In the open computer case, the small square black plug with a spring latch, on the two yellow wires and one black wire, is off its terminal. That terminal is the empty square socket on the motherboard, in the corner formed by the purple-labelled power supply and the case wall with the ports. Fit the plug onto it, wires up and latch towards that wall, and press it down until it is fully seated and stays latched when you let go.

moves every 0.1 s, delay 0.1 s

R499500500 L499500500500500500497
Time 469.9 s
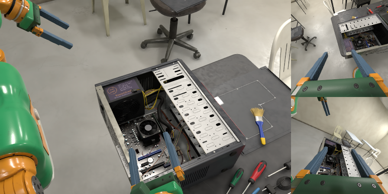C551 R498640328485519597588459522080e466656260 L439632417564574523526508404080e353605395

R500498498 L503500499500500501500
R501494495 L508501498499499502490
R502489491 L517502497498499503500
R504484487 L526503496497499504491
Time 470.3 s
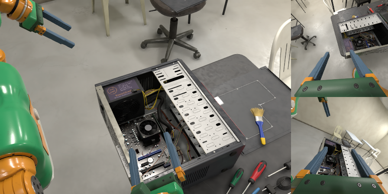C551 R498638326485519597588459522080e466655260 L441632417562575523527508404069e355603397

R505483486 L528503495497499505500e538491539
R504485488 L525502495497498504500
R502486489 L522501496497498503500
R502485488 L523502495497498503491
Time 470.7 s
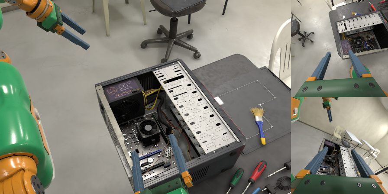C551 R501632321485519597588459522080e469651257 L452634415555581521529505404060e369599411

R502482485 L528502493497498504500
R504479482 L534503491497499505491
R506478481 L538504491496499505500
R506478482 L538504491495499505492
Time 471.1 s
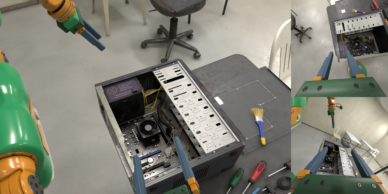C551 R502623314485519597588459522080e472646254 L465635412547586519532504405042e384583410

R504478484 L536503492495498504500e546490497
R502480486 L530502493496499503496e540500501
R501485490 L521502496497499502500e528504501
R500490494 L512501498498500501500e518503501
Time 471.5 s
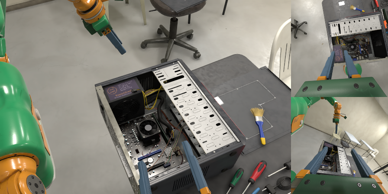C551 R505614307485519597588459522080e475637251 L480637409538591515535501406030e404577408

L505500499e508502501
R498499500
hold
hold
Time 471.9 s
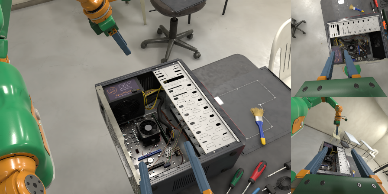C551 R505613306485519597588459522080e476635251 L482637409538592514535500406030e409578408

hold
hold
R497500501 L497500500
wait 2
L498500501
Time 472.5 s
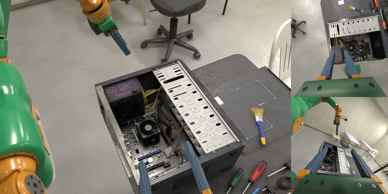C551 R505613306485519597588459522080e476635251 L482637409538591514535500406030e408578408

hold
hold
L498499501
L498496504500499498500
L496492509500497497500
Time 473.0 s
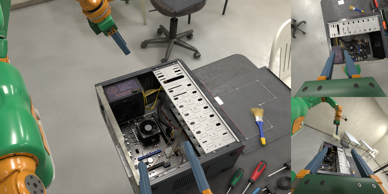C551 R505613306485519597588459522080e476635251 L482637409538591514535500406030e408578408

L494488515499496495500
L493483519498495492500e482502503
L491480523498494491500e478503503
L488478526497494489500e474506504
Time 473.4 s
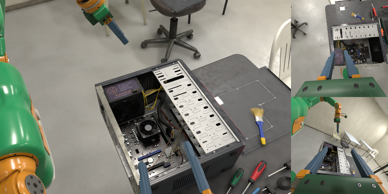C551 R505613306485519597588459522080e476635251 L480631416546588515541494409030e402579410

L486477526496494487500e471510505
R498500501 L484477526495494485500e469514506
L484478525494494484500e470519506
L485479522493496483500e472525507
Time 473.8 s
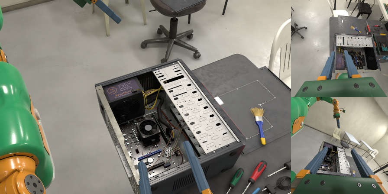C551 R505613306485519597588459522080e476635251 L474621427562578512545478414030e389583413

L488482517492498481500e476531508
L493485512491501481500e481535509
L494496507491502485500e489536509
L492517504491501495500e493534507
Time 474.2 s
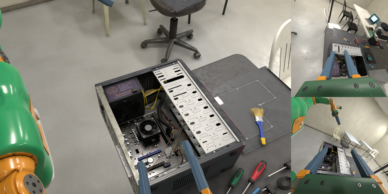C551 R505613306485519597588458522080e476635251 L470614433580559503536454419030e379597416

L493533498491501503500e500529507
L498536491490502506500e508526509
L505533483490503507500e515525509
Re500500500 L509529477491505508500e521522510
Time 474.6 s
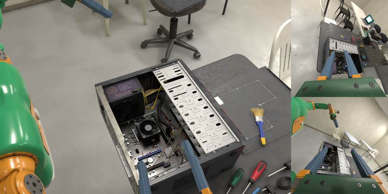C551 R505613306485519597588459522080e476635251 L470625432580560493535445424030e378611420

L513525472493507509500e526517510
Re499499500 L515519469497509510500e531510509
L515516468500510511500e532504508
L514512470504510511500e532498506
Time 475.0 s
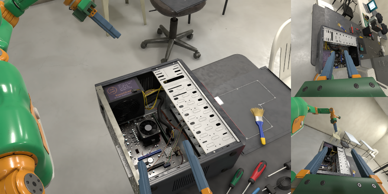C551 R505613307485519597588459522080e476635251 L476637419568570478535443425030e389618423

L511508473507509510500e532492504
Re500499499 L508505479510507510500e529487501
L505503485512506510500e525484499
L503501490514504509500e524481497
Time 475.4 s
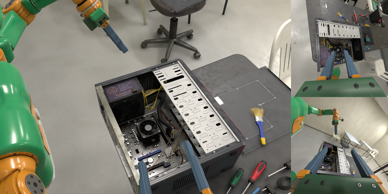C551 R505613306485519597588459522080e475635250 L481640408553583481533459415030e402615425

L502499495514503508500e518480496
L500497499514501506500e516482495
L499496502513500505500e512484495
L499495504512500504500e510483494
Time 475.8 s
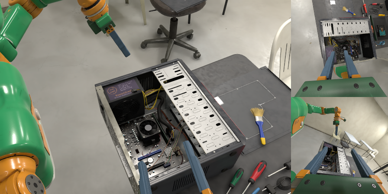C551 R505613306485519597588459522080e475635250 L482640406543590496533480408030e411607423

L498495505510499503500e508487495
L498495505508499502500e506490496
L498497504506499502500e504492497
L498498502
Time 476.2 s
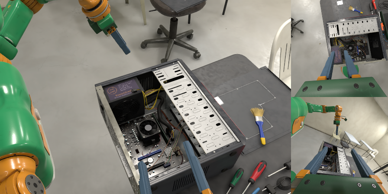C551 R505613306485519597588459522080e475635250 L482637409538591513535498406030e414601421

L498499500501500500500
hold
hold
hold
R498502500e503503502 L499502501e501503500
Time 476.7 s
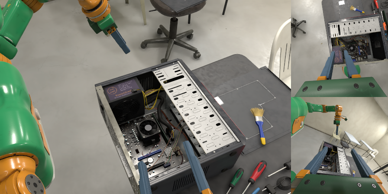C551 R505613306485519597588459522080e475635250 L482637409538591515535500406030e415600420

R498507500e503508502 L499507501e501508500
R498513500e502513501 L499513500e501514500
R498518501e501518500 L499519500e500518500
R498524501e500522501 L498524500e500522500
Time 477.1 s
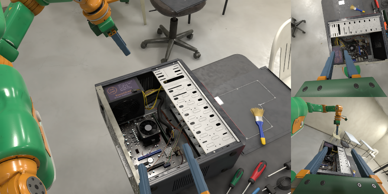C551 R505616306485519597588458522080e476639251 L482640409538591514535500406030e415603420

R498526500e500523501 L498525500e499523501
R498523500e500521501 L498523500e500522500
R498520500e501519500 L498521500e501521500
R498520500e501519500 L499520500e501520500
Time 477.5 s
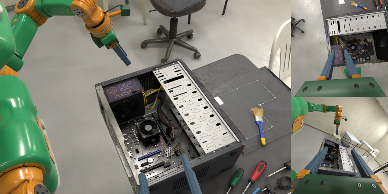C551 R505626306485519597588459522080e475649251 L482651409538591514535500406030e415612420

R499519500e501518500 L499519500e501520500
R499518500e502517500 L498518500e501519500
R498519500e501518500 L498519500e500519500
R498518501e501518500 L499518500e500518500
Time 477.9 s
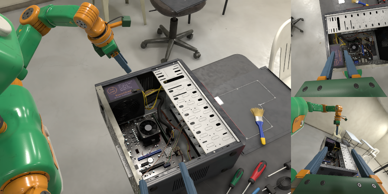C551 R505635306485519597588459522080e475657251 L482659409538591514535500406030e415621421

R498518501e501518500 L499518501e501519500
R498519500e501519500 L499520501e501520500
R499520500e501519500 L498520500e500520500
R499520500e501519500 L498519500e500520500
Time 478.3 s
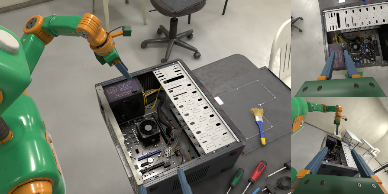C551 R505643306485519597588459522080e475666251 L482668409538591514535500406030e415629420

R498520500e501519500 L499520500e501520500
R498516500e502517500 L499517500e501518499
R498511500e503513499 L499512500e502516499
R498505500
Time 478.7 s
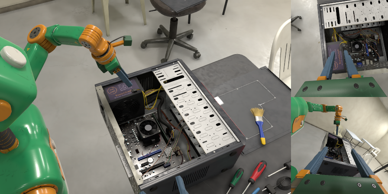C551 R505652306485519597588459522080e476674251 L482676409538591514535500406030e415638420

hold
hold
hold
R499500501
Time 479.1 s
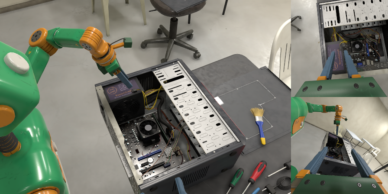C551 R505653306485519597588458522080e476675251 L482677409538591514535500406030e415640420

hold
L500502500499500502500
L501504501498500504497
L503507501497500508500
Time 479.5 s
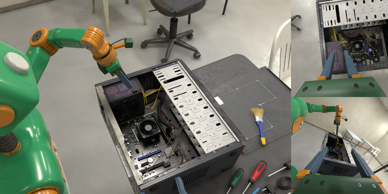C551 R505653306485519597588458522080e476675251 L482677409536592513535500406030e416640420

L505510502496500511500
L507511502495500513500
L507511502495500513500
L507511502495500513500
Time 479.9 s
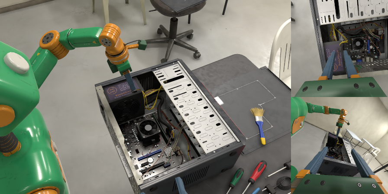C551 R505653306485519597588459522080e476675251 L485682410518598507535500406027e424639416

L507511502495500512497
R498500500 L505509502496500509500
L503505501498500506500
L500502501
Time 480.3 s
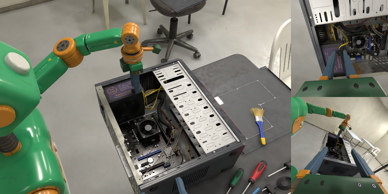C551 R505653306485519597588459522080e476675251 L488686410501600501536500407024e437640408

L499501501
hold
hold
hold
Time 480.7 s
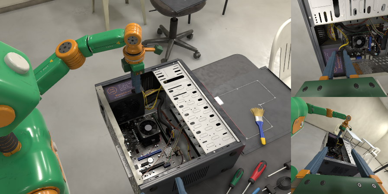C551 R505653306485519597588459522080e476675251 L488686411500600501536501407024e439640406

hold
L498501500
L498503500
L499505500500500501500
L499506501501500501500
L498505501
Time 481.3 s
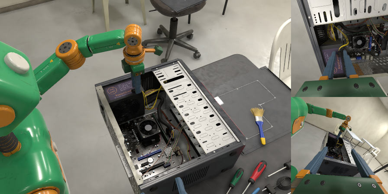C551 R505653306485519597588459522080e476675251 L488687410499600501536501407024e439640406

L498504501
hold
hold
hold
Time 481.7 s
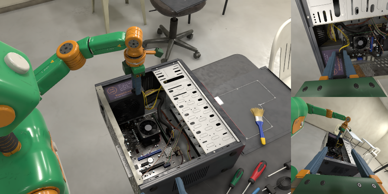C551 R505653306485519597588459522080e476675251 L488689411499600502535502407024e439641406

L498500500500499500497
L498500500500499500496
L498500500500500500497
hold
L498500500500500500497
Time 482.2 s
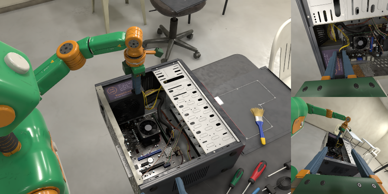C551 R505653306485519597588459522080e476675251 L488689411499600502536502407018e439641406

hold
L499500500500500500497
hold
L498501500500500500497
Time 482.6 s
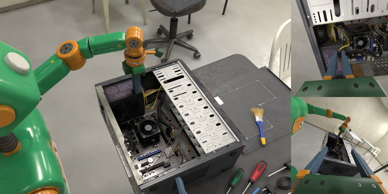C551 R505653306485519597588459522080e476676251 L488689411499600502536502407013e439641406

hold
hold
L498500500
hold
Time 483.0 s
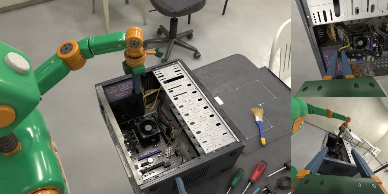C551 R505653306485519597588459522080e476676251 L488689411499600502536502407012e439641406

hold
hold
hold
hold
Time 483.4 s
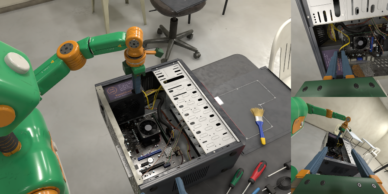C551 R505653306485519597588459522080e476676251 L488689411499600502536502407012e439641406

hold
hold
hold
hold
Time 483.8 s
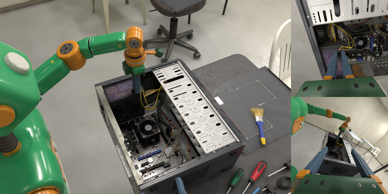C551 R505653306485519597588459522080e476675251 L488689411499600502536502407012e439641406

hold
hold
hold
L498499500500500499500
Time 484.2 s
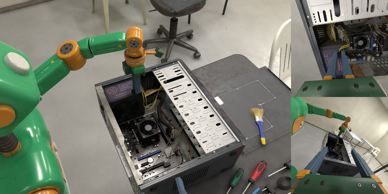C551 R505653306485519597588459522080e476676251 L488689411499600502536502407012e439641406

L499497500
L500495501502500496500
L501493502503500492500
L502493503505500488500
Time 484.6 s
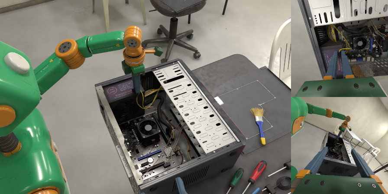C551 R505653306485519597588459522080e476676251 L489687411503600504536503407012e438640407

L503494503506499485500
L503494503507499483500
L504495504507500483500
L505496504507500483500
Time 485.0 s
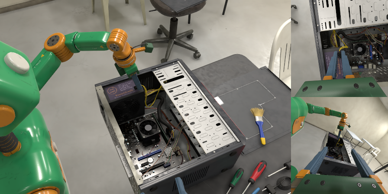C551 R505653306485519597588459522080e476676251 L491685412526596513537503407012e428640415

L505498503507499482500
L504498503507499482500
L504498504507500483500
L504499504507500483500
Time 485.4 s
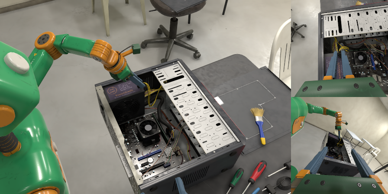C551 R505653306485519597588459522080e476675251 L494683413551583523538502408012e418643420

L505500504507500483500
L505501504507499483500
L505501504508499483500
L505501504508500483500
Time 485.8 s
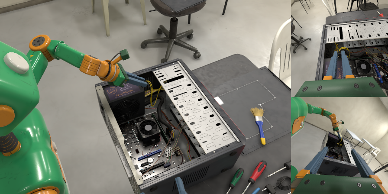C551 R505653306485519597588459522080e476675251 L496684415570564531539502408012e411648423

L504501503507500484500
L503501502505500488500
L502500502503500492500
hold
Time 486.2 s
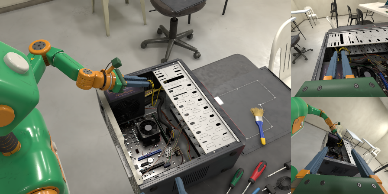C551 R505653306485519597588459522080e476675251 L499684415582545535539501408012e408654424

hold
hold
hold
L499500500500500499500
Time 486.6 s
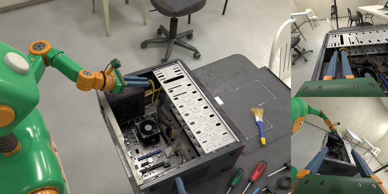C551 R505653306485519597588459522080e476675251 L499684415583544535539501408012e407655424

hold
hold
hold
hold
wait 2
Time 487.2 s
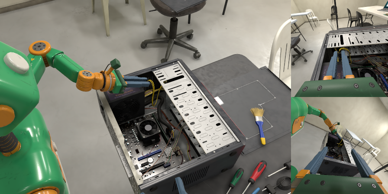C551 R505653306485519597588459522080e476675251 L499684415583543535539501408012e407655424

hold
hold
hold
hold
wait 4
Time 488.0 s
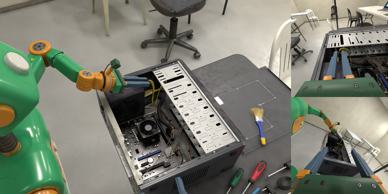C551 R505653306485519597588459522080e476675251 L499684415583543535539501408012e407655424

hold
hold
hold
hold
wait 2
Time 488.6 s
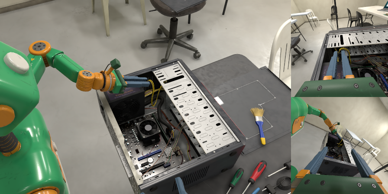C551 R505653306485519597588459522080e476675251 L499684415583543535539501408012e407655424

hold
hold
hold
hold
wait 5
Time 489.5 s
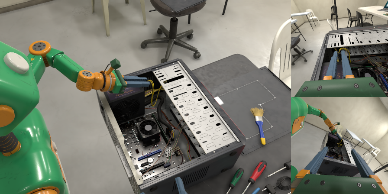C551 R505653306485519597588459522080e476675251 L499684415583543535539501408012e407655424

hold
hold
hold
hold
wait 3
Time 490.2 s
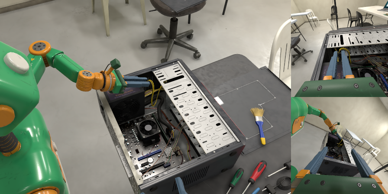C551 R505653306485519597588459522080e476675251 L499684415583543535539501408012e407655424

hold
hold
hold
hold
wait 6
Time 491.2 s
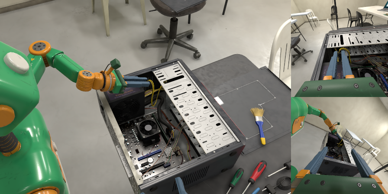C551 R505653306485519597588459522080e476675251 L499684415583543535539501408012e407655424

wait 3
L498502499
L498504499e501498499
L499506498
L499506498
